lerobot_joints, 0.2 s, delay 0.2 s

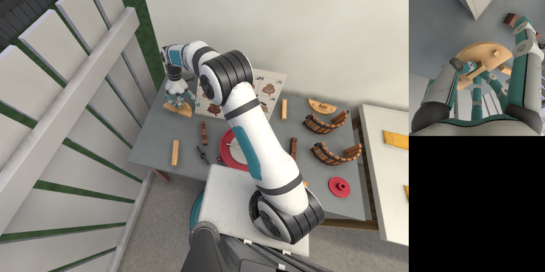R joints -44 56 67 7 71 -130, 481 453 117, -26 -8 -96, -95 17 24, 10, tips 0 -14 146, 95 -30 143, 7 10 145, -7 10 146, -95 -30 143. Torso joints 679. Base. Camera 2 204 843, 41 10 -91, 24 -97 0
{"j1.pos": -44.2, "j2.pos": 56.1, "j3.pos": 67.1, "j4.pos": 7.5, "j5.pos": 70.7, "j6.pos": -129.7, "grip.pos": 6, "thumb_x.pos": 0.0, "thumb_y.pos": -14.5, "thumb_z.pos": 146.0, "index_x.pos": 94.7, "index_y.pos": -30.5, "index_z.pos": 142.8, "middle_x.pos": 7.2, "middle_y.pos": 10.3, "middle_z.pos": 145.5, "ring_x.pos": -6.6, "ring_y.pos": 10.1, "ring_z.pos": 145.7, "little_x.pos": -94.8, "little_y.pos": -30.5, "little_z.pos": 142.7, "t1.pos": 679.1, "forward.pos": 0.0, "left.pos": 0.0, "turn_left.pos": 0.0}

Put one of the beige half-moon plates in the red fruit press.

{"j1.pos": -44.1, "j2.pos": 55.4, "j3.pos": 68.1, "j4.pos": 7.6, "j5.pos": 70.3, "j6.pos": -129.9, "grip.pos": 0, "thumb_x.pos": 0.0, "thumb_y.pos": 0.5, "thumb_z.pos": 137.1, "index_x.pos": 88.8, "index_y.pos": -28.9, "index_z.pos": 145.5, "middle_x.pos": 3.1, "middle_y.pos": 0.8, "middle_z.pos": 140.2, "ring_x.pos": -2.4, "ring_y.pos": -0.7, "ring_z.pos": 138.9, "little_x.pos": -88.9, "little_y.pos": -28.9, "little_z.pos": 145.4, "t1.pos": 679.2, "forward.pos": -16.0, "left.pos": -30.5, "turn_left.pos": 0.0}
